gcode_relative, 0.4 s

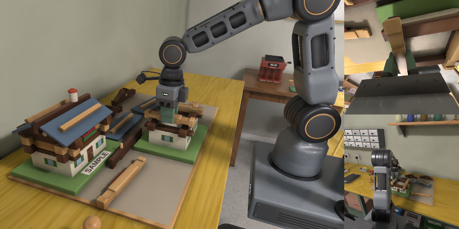R 446 110 974, 0 0 -100, 1 -100 0, 22. Base. Camera 254 710 1289, 26 -86 -44, -95 -32 6

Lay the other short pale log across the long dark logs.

G91 G1 X-0.3 Y0.7 Z-3.6 A0.0 B0.0 C0.0 S0.9
